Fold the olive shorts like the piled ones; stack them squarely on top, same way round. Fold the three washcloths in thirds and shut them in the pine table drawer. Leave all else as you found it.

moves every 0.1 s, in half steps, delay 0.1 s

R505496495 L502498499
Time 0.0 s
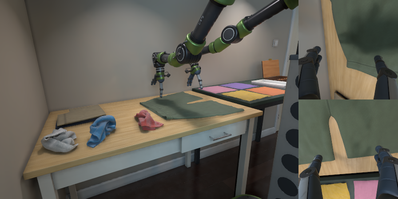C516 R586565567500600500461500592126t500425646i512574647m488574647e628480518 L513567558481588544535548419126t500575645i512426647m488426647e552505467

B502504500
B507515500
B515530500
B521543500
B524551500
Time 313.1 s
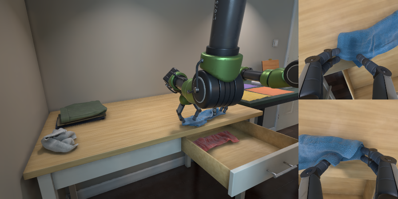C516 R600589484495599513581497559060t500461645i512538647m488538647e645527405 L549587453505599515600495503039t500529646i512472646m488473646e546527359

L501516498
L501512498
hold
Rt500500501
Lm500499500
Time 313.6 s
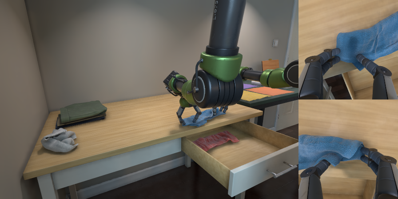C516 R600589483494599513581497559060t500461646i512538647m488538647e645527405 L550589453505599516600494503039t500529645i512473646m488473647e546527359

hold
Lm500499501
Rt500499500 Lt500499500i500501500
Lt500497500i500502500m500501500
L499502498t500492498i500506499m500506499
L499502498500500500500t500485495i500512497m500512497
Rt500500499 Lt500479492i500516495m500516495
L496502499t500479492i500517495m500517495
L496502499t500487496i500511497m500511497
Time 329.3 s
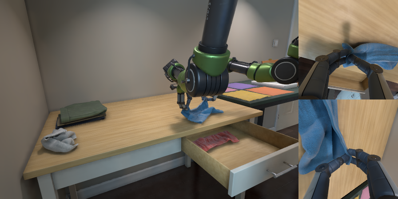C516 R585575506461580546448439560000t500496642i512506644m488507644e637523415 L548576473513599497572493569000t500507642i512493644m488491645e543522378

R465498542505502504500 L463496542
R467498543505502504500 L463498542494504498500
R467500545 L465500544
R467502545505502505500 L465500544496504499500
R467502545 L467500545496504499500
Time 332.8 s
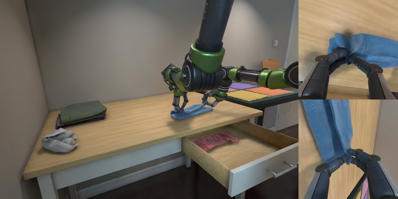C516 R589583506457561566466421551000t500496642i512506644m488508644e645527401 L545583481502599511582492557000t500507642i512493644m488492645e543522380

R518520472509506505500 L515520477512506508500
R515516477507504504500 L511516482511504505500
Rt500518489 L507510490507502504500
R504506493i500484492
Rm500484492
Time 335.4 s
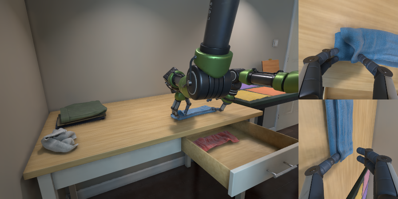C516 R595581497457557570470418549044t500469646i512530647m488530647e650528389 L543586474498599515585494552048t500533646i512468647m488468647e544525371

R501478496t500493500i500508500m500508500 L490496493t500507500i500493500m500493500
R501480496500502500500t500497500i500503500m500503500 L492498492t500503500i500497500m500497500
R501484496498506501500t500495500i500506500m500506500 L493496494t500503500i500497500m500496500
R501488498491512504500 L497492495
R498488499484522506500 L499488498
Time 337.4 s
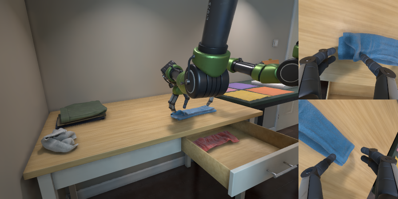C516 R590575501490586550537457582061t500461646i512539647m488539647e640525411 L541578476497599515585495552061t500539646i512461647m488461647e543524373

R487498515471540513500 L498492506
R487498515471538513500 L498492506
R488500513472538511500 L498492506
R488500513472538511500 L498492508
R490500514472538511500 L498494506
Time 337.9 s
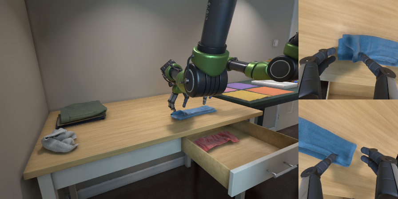C516 R588575504494594535560476576061t500461646i512539647m488539647e636522420 L540577477497599515585495552061t500539646i512461647m488461647e543523375

R492500512472540511500 L498494506
R492500512472540511500 L499496504
R493500510472538511500 L498496506
R495500509476532510500 L499498504
R498500506481526507500
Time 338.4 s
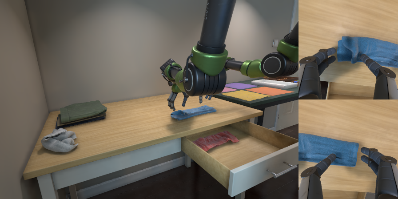C516 R586576507494598518580494560061t500461646i512539647m488539647e635519427 L540576479497599515585495552061t500539646i512461647m488461647e543523376

R499500504488516505500
hold
hold
hold
hold
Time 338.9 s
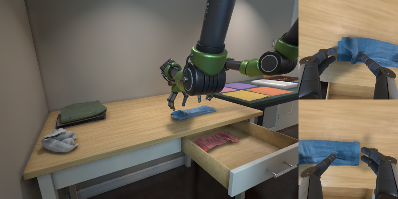C516 R586576507493599512585500553061t500461646i512539647m488539647e635518429 L540576479497599515585495552061t500539646i512461647m488461647e543523376

R501500496500502500500 L502498494506502502500t500508500i500493500m500493500
R500502494499504498500 L503498488513504504500
R501506490497504497500 L506498479525506507500
R501508488495506495500 L509498469534508512500i500497500
R501512488495506495500 L510498465542510514500
R501512488495506495500 L508500463544510514500
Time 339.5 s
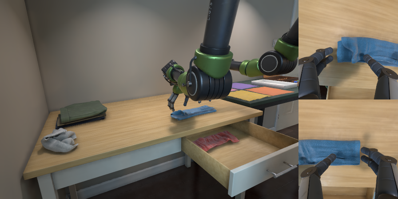C516 R586577506495599510586499550061t500461646i512539647m488539647e635518429 L541576476493595530588491547075t500547646i512455647m488455647e545526366

R501514490495506495500 L506504464546510515500
R501516490493506496500 L503508466546510515500
R500516492493506496500 L503510466546510515500
R500516492493506494500 L501512467546510515500
R500518492493508494500 L500514469544510512500
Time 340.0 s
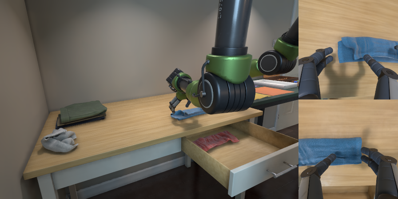C516 R586580504499600506588498547061t500461646i512539647m488539647e634518429 L542577470488581558592487537076t500547646i512454647m488454647e548528347

R500518492493508494500 L500516471544510512500
R500520492495506495500 L497518474546510515500
R500520494495506496500 L496520478546510515500
R500518494497504497500 L495522482546510515500
R501518496 L494522486546510515500
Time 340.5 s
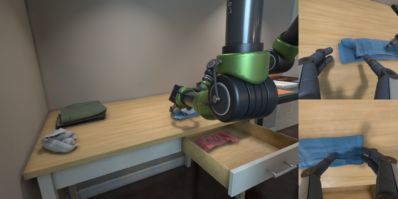C516 R586584503502600502590497543061t500461646i512539647m488539647e633517431 L541580466486559579595486527076t500547646i512454647m488454647e551527336

R501518496 L494524490546510515500
R501520496 L493524496542510514500
R501518496 L491522502532506511500
R501516498 L492518506
hold
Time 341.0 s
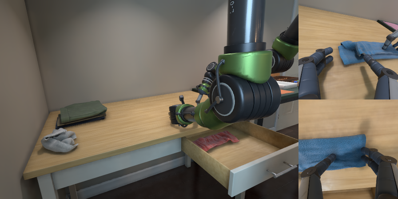C516 R586588503503600501590497543061t500461646i512539647m488539647e633517431 L540584466487537592598488518076t500547646i512454647m488454647e551528337

R501506498t500499500
L500502500
hold
Rt500498499
Rm500500499
L500498500499502502500
Rt500498500 L501500502499504510500
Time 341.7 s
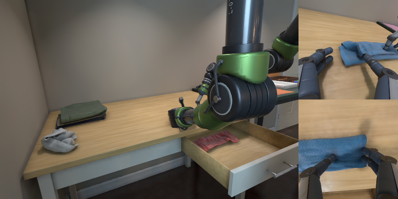C516 R586589503503600501590497543061t500460645i512539647m488539646e633516431 L539585467487536593598488518076t500547646i512454647m488454647e551528338

Ri500500499m500499500 L501502504497508518500
Rt500498501 L502502509497510526500
L501502511496512528500
Rt500498501 L498502514497510524500
L497504518497506518500
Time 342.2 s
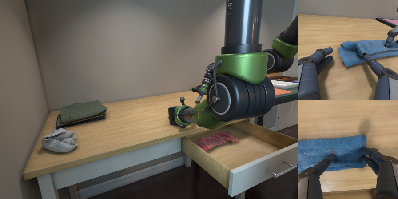C516 R586589503503600501590497543062t500460645i512539646m488539646e633516431 L540586468488535593599502513076t500547646i512454647m488454647e550528340

Ri500500501m500500501 L494504523
L491502524498502506500
L486502521
L481500517
L476500510
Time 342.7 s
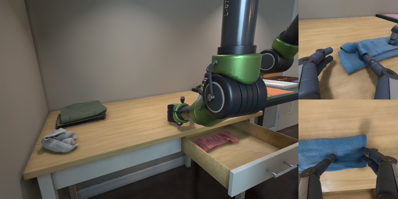C516 R586588503503600501590497543062t500460645i512539647m488539647e633516431 L538587473487536593599508510076t500547646i512454647m488454647e549528344

L474498503
L472498496
L473498492
L472498488
L473498486
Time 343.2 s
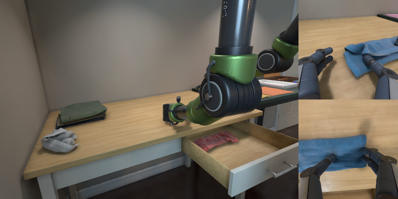C516 R586588503503600501590497543062t500460645i512539647m488539647e633516431 L533586473488536593599508510076t500547646i512454647m488454647e548528346

L475496485
Rt500497501 L475496485
L475494485
L473494486
Rt500498500 L475494485
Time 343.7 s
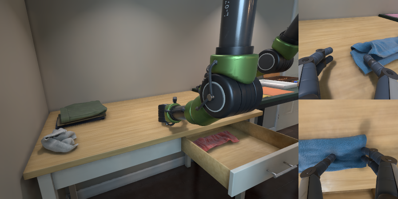C516 R586588503503600501590497543062t500460646i512539647m488539647e633516431 L527586470488536593599508510076t500547646i512454647m488454647e549528345

L475494487
L482496489
R501504496
hold
Rt500498500
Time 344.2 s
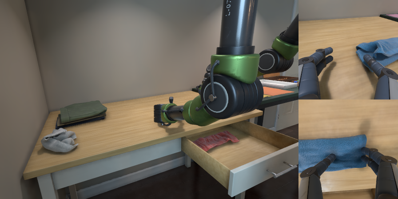C516 R586588503503600501590497543062t500460646i512539647m488539646e633516431 L524585468488536593599508510076t500547646i512454647m488454647e549528345

Rm500500499
hold
Lt500497500i500504500m500504500
Rt500498500i500499499 L502494499495498496500t500496500i500505500
L502488499487496494500t500496500m500505500
L504478501476494489500t500496500i500505500m500505500
Rm500500501 L508472502467494485500t500495500
L511470505460492480500t500494499i500505499m500504499
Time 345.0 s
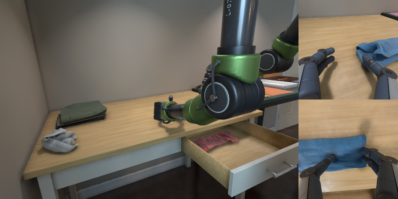C516 R586589503502600501590497543062t500460645i512538646m488539646e633516431 L524584468487543589599505512066t500543646i512460647m488460647e550528344

Ri500500501 L516468509458492480500t500498500i500501500m500501500
L521470514457490482500
Ri500500501 L524472517455490481500
L528472520455490481500
L529474523456490479500
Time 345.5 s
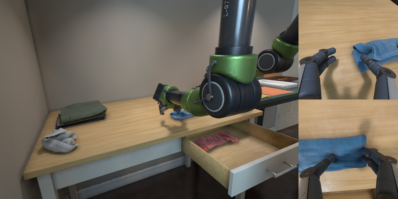C516 R586588503503600501590497543062t500460645i512539647m488539647e633516431 L528579471490567573598497517061t500540646i512462647m488461647e548528348

Ri500501500 L533476524458490480500
L537480525456492479500
L538484527456492479500
L538486529456492479500
L536490529458490480500
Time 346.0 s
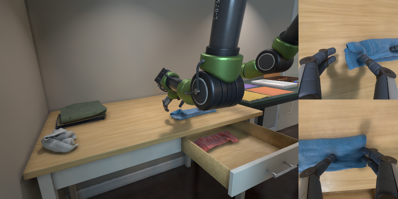C516 R586588503503600501590497543062t500460645i512539647m488539647e633517431 L535575475496587550596490525061t500540646i512462647m488461647e544527362

Rt500499500 L536492529458490480500
L536496529458490480500
L534498526456492479500
L532502526456492479500
L527504524455492481500
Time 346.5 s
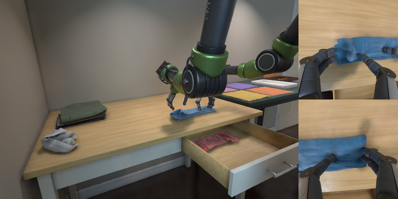C516 R586589503503600501590497543062t500460645i512539647m488539647e633517431 L542575480507597523593485534061t500540646i512462647m488461647e541522379

L525510522457492482500
L519516520461492483500
L515528514471494486500
L510540509480496490500
Rt500498501 L505542504490500493500
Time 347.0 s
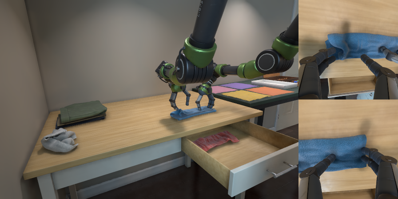C516 R586589503503600501590497543062t500460645i512539647m488539647e633517431 L546578484517598498589485543061t500540646i512462647m488461647e538514394

L502538501
L501528498499500496500
L499520498
L497514497
L497512497501500498500
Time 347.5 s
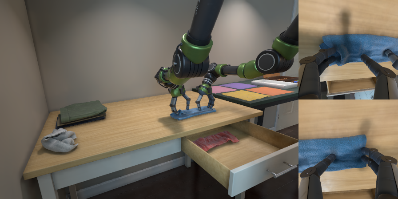C516 R586588503502600501590497543062t500460646i512539647m488539647e633517431 L546585484521598495589484544061t500540646i512462647m488461647e537512397

Rt500499500i500500499 L495508495
L492506492502500501500
L490502491501500504500
L491502489
L491502489501500504500i500498500
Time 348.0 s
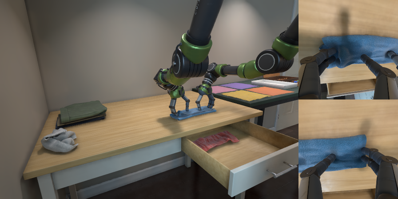C516 R586588503502600501590497543062t500460646i512539646m488539647e633517431 L545586483520598495589484543060t500540646i512463646m488461647e537513396

Ri500500501 L491502489501500504500i500497500
L489502489503500505500
L491502489502500507500
L494504492501498511500i500496501
L497506495501498517500
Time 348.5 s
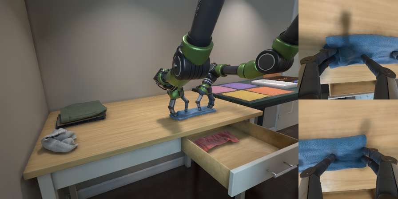C516 R586588503502600501590497543062t500460646i512539647m488539647e633517431 L543587482516599496589487543060t500540646i512464646m488461647e537514394

L501508496502498521500i500496501
L503508497504500522500i500496500
L504508499504500522500
L502508499502500521500
Rt500499500 L502506499501500517500i500499500
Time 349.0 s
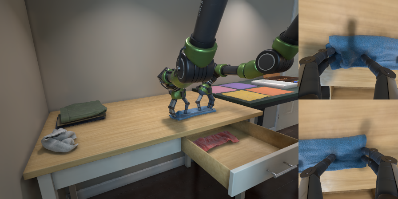C516 R586588503502600501590497543062t500460646i512539647m488539647e633517431 L543589481503600498590498544062t500540646i512460647m488461647e541516391

Lt500499500
Lm500501500
Lt500495499i500503499m500504499
Lt500493499i500505499m500506499
hold
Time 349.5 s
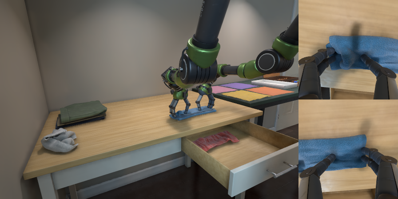C516 R586588503502600501590497543062t500460645i512539647m488539647e633517431 L543589481498600499590503544060t500539645i512460646m488463646e542517390

Rt500499500 Li500504500
hold
Rm500500499 Lt500496500
hold
R501502498500500500500 L497502497501500496500t500497500i500500501m500500501
R501502498499500504500t500501500i500499500m500499500 L497504497505500489500
Rt500504500i500497500m500497501 L497504497506500487500t500498500m500499500
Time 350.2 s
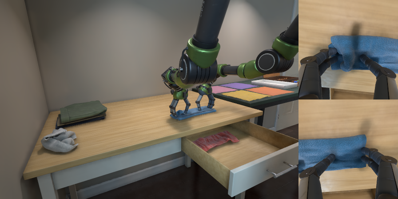C516 R586589503502600501590498543063t500459645i512539647m488539646e633517431 L543589482498600499590502544055t500537645i512464646m488467646e541517390

R499502496499500504500t500512499i500491499m500491500 L499504498t500499501i500501500
R497502495t500522496i500483497m500484498 Lt500498501i500502500m500502500
Rt500529492i500478495m500478495 L502504499t500494500i500505500m500505500
R497502497t500525492i500480495m500479495 L504504499501500498500t500487498i500510499m500510499
R497502497t500513497i500488498m500487498 Lt500479495i500515497m500515497
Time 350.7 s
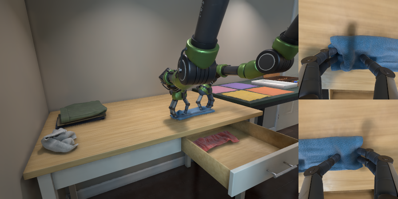C516 R585589503500600500590500543023t500481641i512521643m488522643e633517431 L543589482503600502590496544052t500536646i512466647m488469646e541517389

Rt500504500i500496500m500496500 L504504499t500474492i500519495m500519495
R497500497t500496503i500503502m500503502 L504502499t500481495i500514497m500514497
Rt500488505i500510504m500511504 Lt500491498i500508499m500508499
R497500495i500508503m500509503 L504500499t500499502i500502502m500502502
R497500495t500489503i500508502m500510503 L504500499501500498500t500501502i500500501m500499501
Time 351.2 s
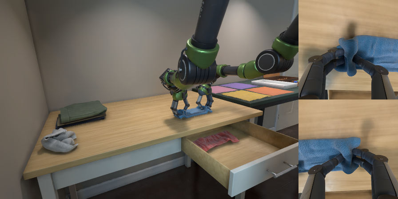C516 R585589502500600500590500543024t500479643i512521645m488520645e633517431 L544589482504600502590496544014t500515641i512483644m488486643e541517390

R495502495t500495502i500502501m500505502 Lt500504503i500498502m500496502
R495502495t500501500i500498500m500499500 L504502501t500508503i500495502m500492502
R495502495t500507499i500494499m500494499 L504502501t500506503i500496502m500494502
R495502496501500498500t500513496i500489497m500488497 L506502502t500506502m500495501
R495502496t500519493i500485495m500484495 Lt500504502m500498501
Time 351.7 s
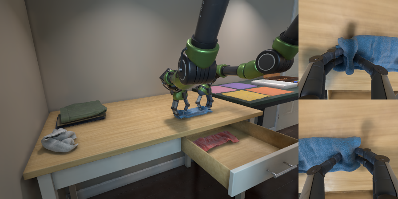C516 R584589502500600501590500543027t500478644i512522646m488522646e633517431 L545589482505600502590495544023t500520644i512480646m488479646e541517390

R495502496t500520491i500483494m500483494 L506504500t500500501i500502500m500501500
R495502496501500498500t500514494i500488496m500488496 L506504500502500499500t500494498i500506498m500506498
Rt500511496i500489497 L506504500t500486495i500513496m500513496
R495502495501500498500t500510497i500491498m500491498 L506504500t500480491i500517494m500517494
Rt500515493i500486495m500486495 L504504501t500480490i500518493m500517494
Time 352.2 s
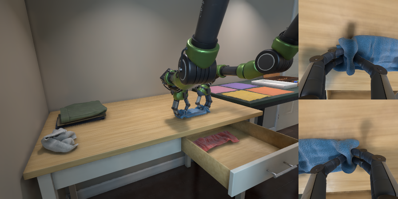C516 R583589502501600501590498543009t500488641i512514644m488514644e632517431 L546589483505600503590494544012t500514642i512484645m488485644e541517390

R495502495501500498500t500517492i500485494m500485494 L504504501t500482492i500516494m500515495
R497502495501500498500t500518492i500484494m500484494 L504502501501500498500t500482492i500516494
R497502497501500496500
Ri500484494m500484494 Lt500482491i500517493m500516493
R499502498t500518491i500483493
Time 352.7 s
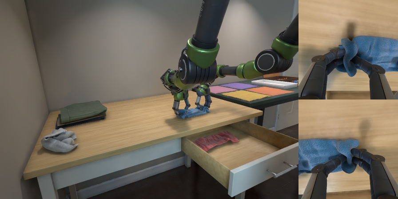C516 R582589501503600501590497543007t500489642i512514645m488514645e631517430 L546590483506600503590493544007t500511642i512486645m488487644e541517390

Rm500483493
Lm500516494
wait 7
R499494498 L501496498
R499486498 L500486500
R499474498 L501474498
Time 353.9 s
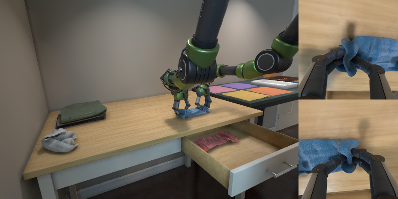C516 R582589501504600501590496543007t500489642i512513645m488514645e631517430 L546589483506600503590493544007t500511642i512487645m488487645e541517390

R502462494 L503462497t500482491m500516493
R507452483 L509452484i500517493
R515446469501500502500 L514446471
R527450449503502503500 L526450451502502499500
R537456434 L534456437504502499500
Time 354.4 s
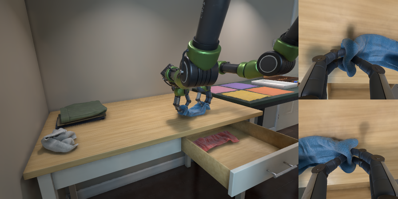C516 R584580498503600502590497543007t500489642i512513645m488514645e634520425 L548581480506600503590493544006t500511642i512487645m488488645e542519385

R544466423503502503500 L542466425506502500500
R546474417503502503500 L545472419506502502500t500481491m500516493
R547482413505502504500 L546480417506502502500
R547486413 L547484415506504502500
R548490412503502503500 L545490413i500517493m500517493
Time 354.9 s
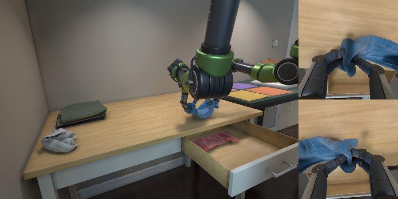C516 R592575482500600505591497541007t500489642i512513645m488514645e642526408 L557576466506600507590492542006t500511642i512487645m488488645e546525368

R548494412503502503500 L545492413504504499500t500481490
R548500412505502505500 L545498413506502500500
R548504412 L545504413506502500500
R546510411505500504500 L545510415506502502500
R545516413505500504500 L543516414506502502500
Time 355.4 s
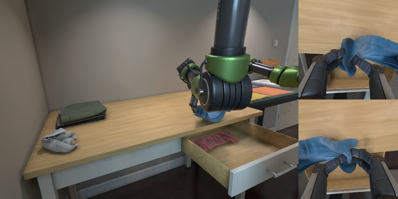C516 R601575466498600508591499540007t500489642i512513645m488514645e650528389 L565576449505599511591491540006t500511642i512487645m488488645e548528350

R545526413505502504500 L542524418506502502500
R542534416505502504500 L542534418506502502500
R539544420505502504500 L538544423506502500500
R538554425505502504500 L535554427506502500500
R533564434 L530564436506502500500
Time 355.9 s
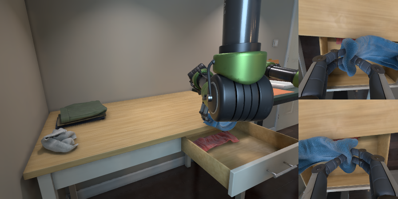C516 R609582450495599512592500539007t500489642i512513645m488513645e657526370 L573582434505599515592490538006t500511642i512487645m488488645e547527333

R528574444503500503500 L526574443
R521582456 L521582456504502501500
R515590467 L515590467i500517492
R510594480500500500500 L510592480500500500500
R508596488 L506594487
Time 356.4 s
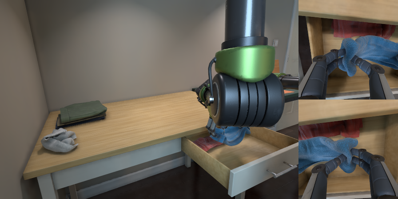C516 R613598442494599513592500539007t500489642i512513645m488513645e659524362 L577598426504598517592490537006t500511642i512488645m488488645e545526327

R504590493499500498500 L505590491
R504580495 L502582494498500499500
R501568496498500499500 L501570496
R501556496 L501558498498500499500
R501544498 L501544498
